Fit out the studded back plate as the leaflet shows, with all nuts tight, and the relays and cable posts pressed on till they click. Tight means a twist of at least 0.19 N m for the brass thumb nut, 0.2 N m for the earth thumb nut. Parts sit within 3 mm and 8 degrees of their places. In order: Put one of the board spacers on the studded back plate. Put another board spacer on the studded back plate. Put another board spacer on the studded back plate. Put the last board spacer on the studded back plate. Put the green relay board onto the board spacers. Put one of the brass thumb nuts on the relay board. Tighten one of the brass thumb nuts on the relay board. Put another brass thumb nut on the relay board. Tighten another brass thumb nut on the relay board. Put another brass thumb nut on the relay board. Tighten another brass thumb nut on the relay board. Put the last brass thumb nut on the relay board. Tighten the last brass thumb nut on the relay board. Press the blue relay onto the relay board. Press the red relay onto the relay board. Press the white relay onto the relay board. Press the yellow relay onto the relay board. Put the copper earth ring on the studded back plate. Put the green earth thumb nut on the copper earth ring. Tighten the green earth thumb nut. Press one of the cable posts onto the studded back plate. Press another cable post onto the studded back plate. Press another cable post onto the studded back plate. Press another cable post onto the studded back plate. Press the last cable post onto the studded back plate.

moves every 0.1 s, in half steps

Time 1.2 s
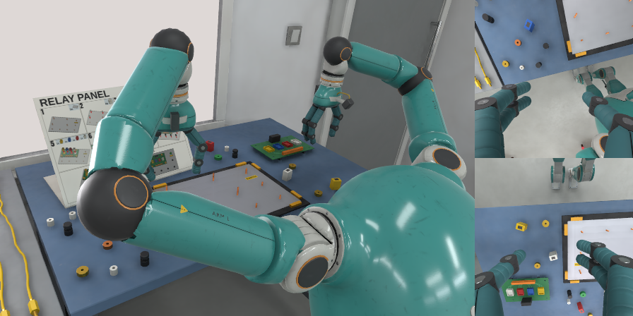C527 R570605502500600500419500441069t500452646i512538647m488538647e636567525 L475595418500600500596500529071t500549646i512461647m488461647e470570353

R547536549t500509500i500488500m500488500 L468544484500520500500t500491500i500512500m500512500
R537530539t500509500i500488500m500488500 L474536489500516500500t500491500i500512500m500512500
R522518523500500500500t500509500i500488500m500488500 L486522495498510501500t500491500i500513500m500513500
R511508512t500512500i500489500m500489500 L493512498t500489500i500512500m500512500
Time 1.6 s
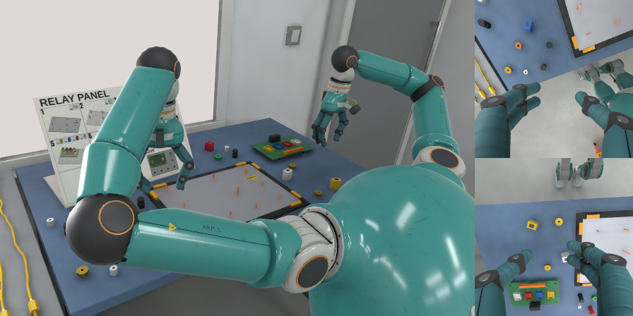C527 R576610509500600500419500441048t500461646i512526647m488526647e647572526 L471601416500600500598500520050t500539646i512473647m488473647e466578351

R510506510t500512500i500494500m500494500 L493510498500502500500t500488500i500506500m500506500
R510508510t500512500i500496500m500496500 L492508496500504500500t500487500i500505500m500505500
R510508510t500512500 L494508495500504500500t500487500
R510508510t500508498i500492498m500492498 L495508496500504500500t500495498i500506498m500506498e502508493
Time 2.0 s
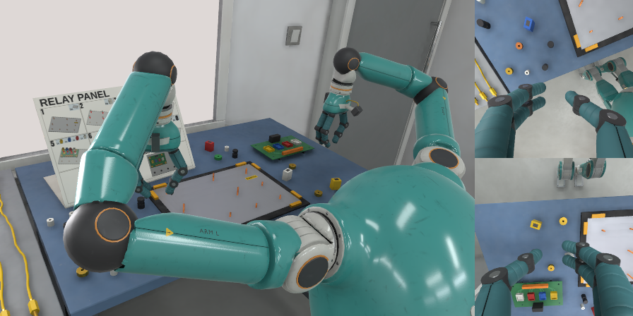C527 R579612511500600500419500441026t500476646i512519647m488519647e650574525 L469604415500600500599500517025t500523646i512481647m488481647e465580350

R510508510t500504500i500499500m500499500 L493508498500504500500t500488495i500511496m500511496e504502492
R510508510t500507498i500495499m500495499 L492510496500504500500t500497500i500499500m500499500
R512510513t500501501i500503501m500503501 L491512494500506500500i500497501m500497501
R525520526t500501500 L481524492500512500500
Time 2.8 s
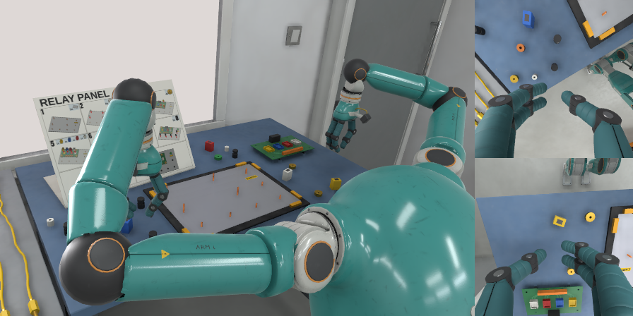C527 R592622524500600500419500441020t500481645i512518647m488518647e664579522 L460616411501600500600499498020t500519646i512482646m488482646e465589344

R537528535 L468546484500520500500
R528520527 L468546484500518503500
R517512520 L469546486500518503500
R507506510 L469546486500520500500
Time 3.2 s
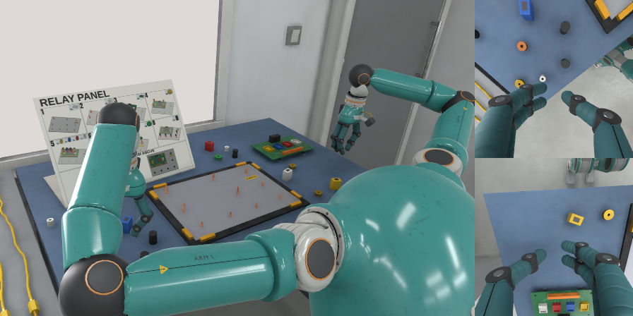C527 R597626530500600500419500441021t500481645i512518647m488518647e670580519 L453626408500600500599500484020t500519646i512482646m488482646e466595340

L471544484500520500500
R500500500 L472542486500520500500
L476540488500520500500
L481534492500518500500
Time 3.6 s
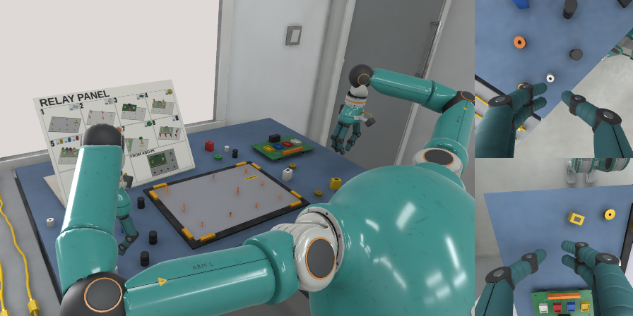C527 R597626530500600500419500441021t500481645i512518647m488518647e671581518 L447636405501600500595499469020t500519646i512482646m488482646e467600337

L486528495501518502500
L493522498501516502500
L499516498500510500500
L500508500500506500500
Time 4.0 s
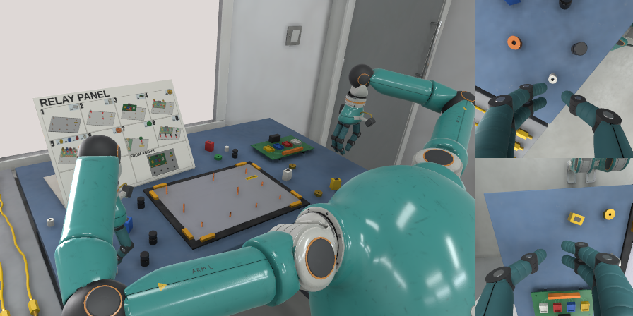C527 R597626530500600500419500441021t500481645i512518647m488518647e671581518 L446640404500600500591500459020t500519646i512482646m488482646e467602336

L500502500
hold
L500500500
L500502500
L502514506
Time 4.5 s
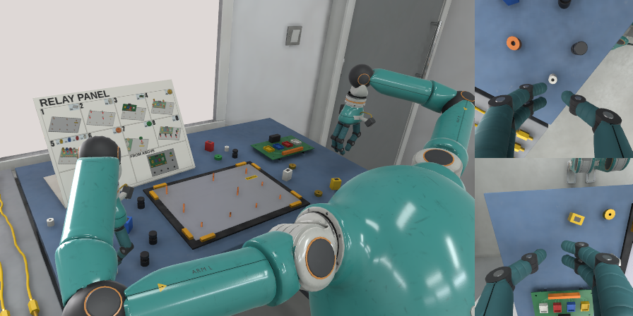C527 R597626530500600500419500441021t500481645i512518647m488518647e671581518 L446640404500600500591500459020t500519646i512482646m488482646e467602336

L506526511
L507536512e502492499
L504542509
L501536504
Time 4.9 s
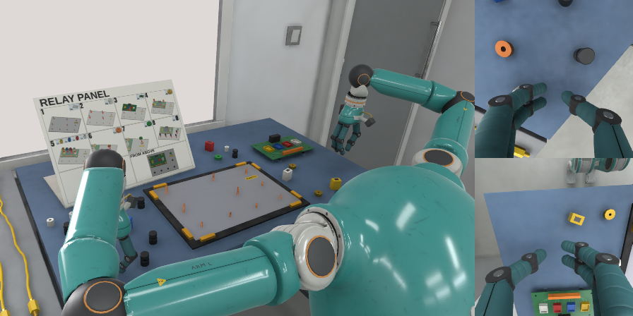C527 R597626530500600500419500441021t500481645i512518647m488518647e671581519 L447649406500600500591500459020t500519646i512482646m488482646e468601336

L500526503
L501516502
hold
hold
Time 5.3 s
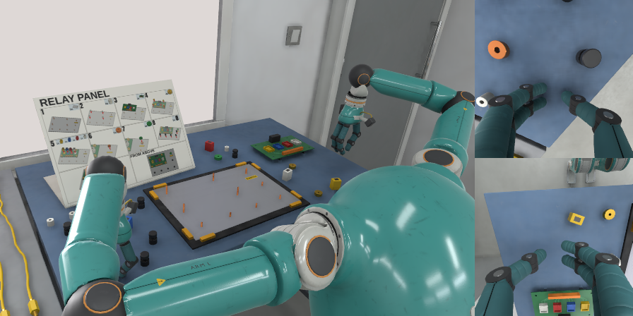C527 R597626530500600500419500441021t500481645i512518647m488518647e671581519 L447651407500600500591500459020t500519646i512482646m488482646e468602335

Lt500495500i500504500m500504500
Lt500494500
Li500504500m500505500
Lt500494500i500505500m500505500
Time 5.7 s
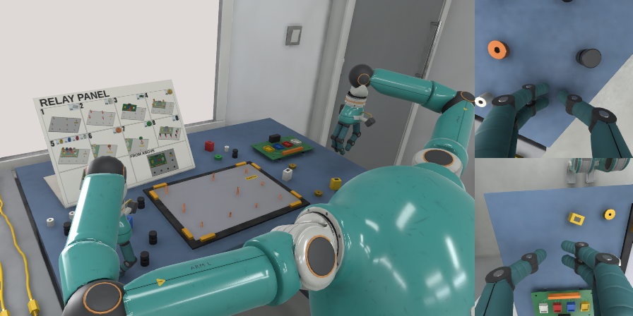C527 R597626530500600500419500441021t500481645i512518647m488518647e671581518 L447651407500600500591500459011t500514646i512486646m488486646e468602335

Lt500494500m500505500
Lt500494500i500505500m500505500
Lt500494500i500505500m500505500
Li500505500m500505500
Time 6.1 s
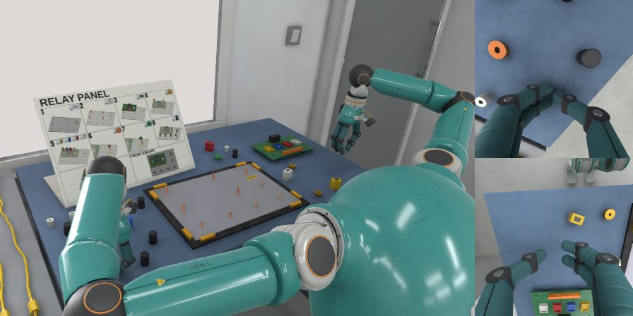C527 R597626530500600500419500441021t500481645i512518647m488518647e671581518 L447651407500600500591500459000t500508646i512490647m488491647e468602335

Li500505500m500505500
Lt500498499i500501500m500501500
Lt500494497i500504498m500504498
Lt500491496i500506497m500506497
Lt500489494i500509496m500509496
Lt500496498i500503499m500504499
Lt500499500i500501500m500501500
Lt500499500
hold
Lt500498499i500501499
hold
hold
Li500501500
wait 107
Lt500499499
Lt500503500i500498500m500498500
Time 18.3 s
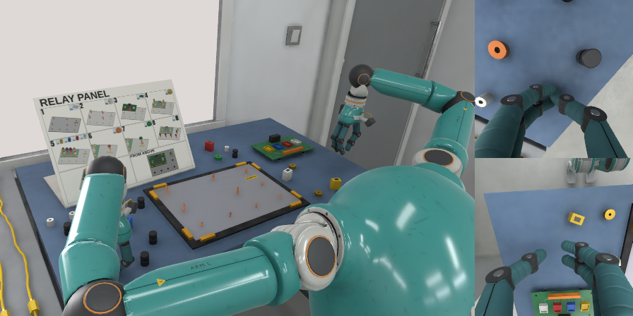C527 R597626530500600500419500441021t500481645i512518647m488518647e671581518 L447651407500600500591500459000t500504645i512494646m488495646e468602335

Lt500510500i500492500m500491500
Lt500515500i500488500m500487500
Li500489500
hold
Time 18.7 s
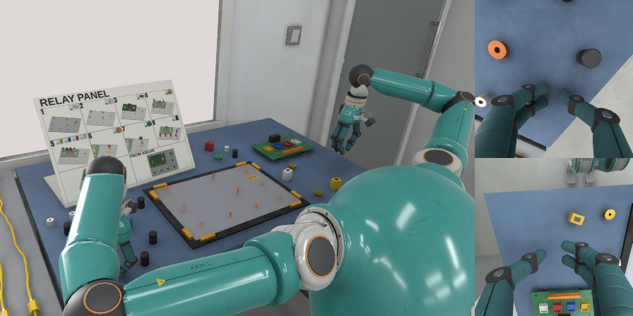C527 R597626530500600500419500441021t500481645i512518647m488518647e671581518 L447651407500600500591500459017t500518645i512484646m488484646e468602335

hold
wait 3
L500498500
L500484500
L497468500
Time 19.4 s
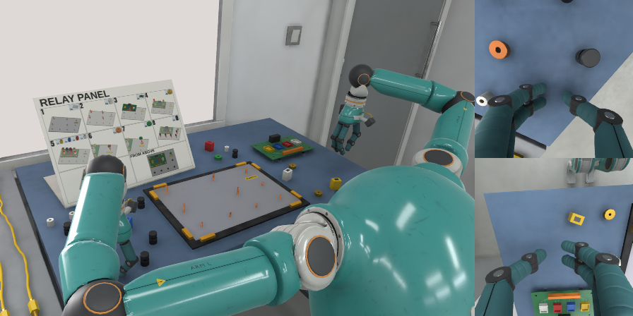C527 R597626530500600500419500441021t500481645i512518647m488518647e671581518 L447650407500600500591500459020t500519645i512482646m488482646e468602335

L487456502
L469452506
L441460512
L418470517
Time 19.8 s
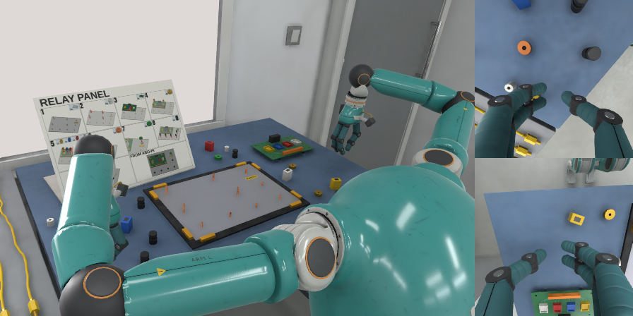C527 R597626530500600500419500441021t500481645i512518647m488518647e671581518 L440641408500600500591500459020t500519645i512482646m488482646e466597339

L412478519
L418488517
L441504512
L468518507
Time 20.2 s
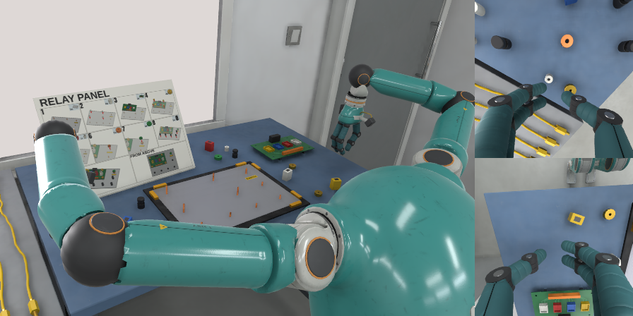C527 R597626530500600500419500441021t500481645i512518647m488518647e671581518 L424638411501600500591500459020t500519645i512482646m488482646e464585350

L487514502
L497504500
hold
hold
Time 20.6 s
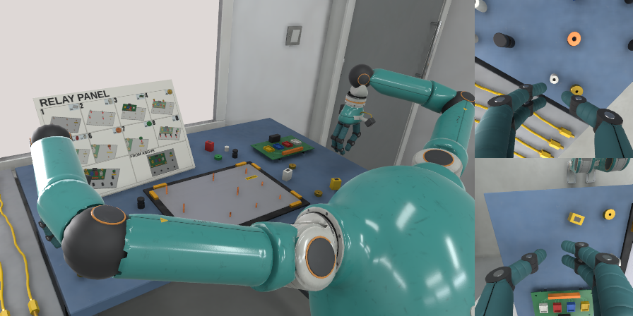C527 R597626530500600500419500441021t500481645i512518647m488518647e671581519 L422640412500600500591500459020t500519645i512482646m488482646e464584350

hold
hold
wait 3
Le496506498
Le494512499
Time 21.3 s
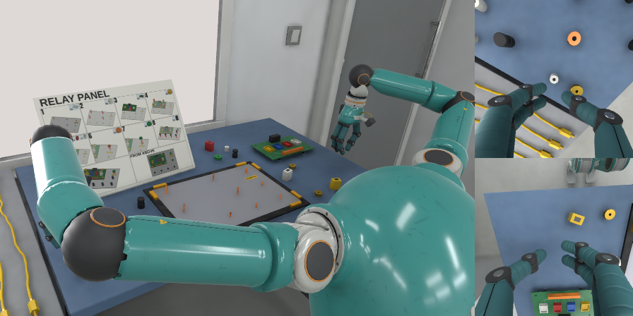C527 R597626530500600500419500441021t500481645i512518647m488518647e671581518 L422640412500600500591500459020t500519645i512482646m488482646e464585350

Le493520498
Le490528500
L499500498e489542498
Le489552498
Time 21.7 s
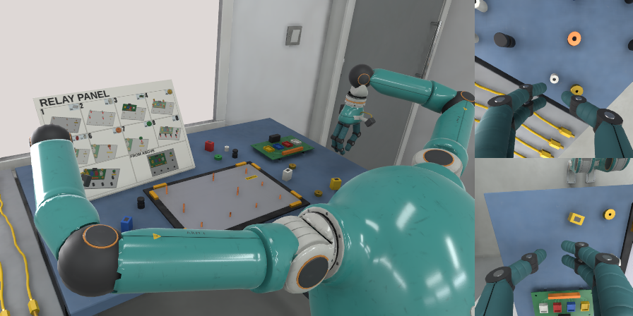C527 R597626530500600500419500441021t500481645i512518647m488518647e671581518 L421640412500600500591500459020t500519645i512482646m488482646e462591350

Le486558505
Le487558510
Le486560515
Re500496497 Le491564522
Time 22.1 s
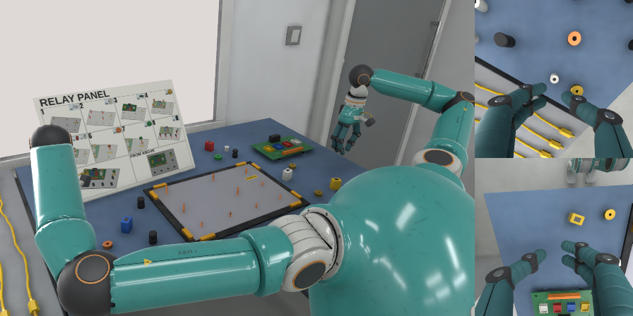C527 R597626530500600500419500441021t500481645i512518647m488518647e671581519 L422640412500600500591500459020t500519645i512482646m488482646e459604352

Le491554522
hold
hold
hold
hold
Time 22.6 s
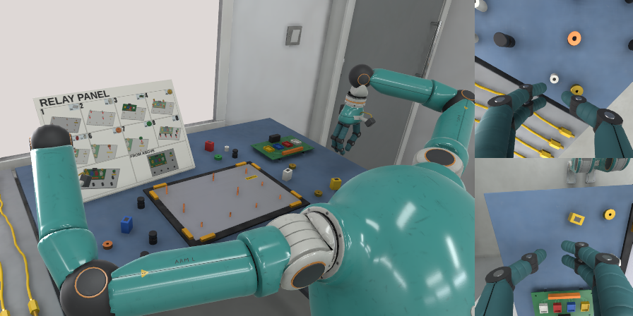C527 R597626530500600500419500441021t500481645i512518647m488518647e671580518 L422640412500600500591500459020t500519645i512482646m488482646e458611354

L505512506e500496497
L508526511e503488490
L508538511e505488486
L507540510e506492485
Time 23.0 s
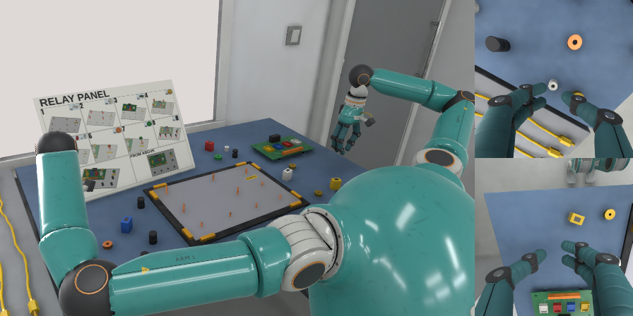C527 R597626530500600500419500441021t500481645i512518647m488518647e671580518 L423645414500600500591500459020t500519645i512482646m488482646e459609352

L504538505500498500500e504494489
L501530502e502492493
L501516502
L500502500
